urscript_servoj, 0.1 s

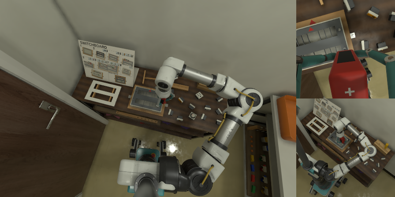R joints 114 35 -89 109 -76 97 39, 449 -59 182, 1 -4 -100, -81 -59 1, 39, tips 0 -28 197, 28 11 198, -14 12 197. Torso joints 237. Base. Camera 162 -1 953, 36 4 -93, 9 -100 0
servoj([1.9951, 0.6092, -1.5525, 1.9060, -1.3228, 1.6960, 0.6785])
rq_move(199)
set_thumb([0.000, -0.028, 0.197])
set_index([0.028, 0.011, 0.198])
set_middle([-0.014, 0.012, 0.197])
set_torso([0.237])
set_base([0.000, 0.000, 0.0000])

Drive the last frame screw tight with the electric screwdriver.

servoj([2.0113, 0.6036, -1.5787, 1.8885, -1.3038, 1.6843, 1.0206])
rq_move(221)
set_thumb([0.000, 0.004, 0.187])
set_index([-0.016, -0.018, 0.175])
set_middle([0.014, -0.008, 0.184])
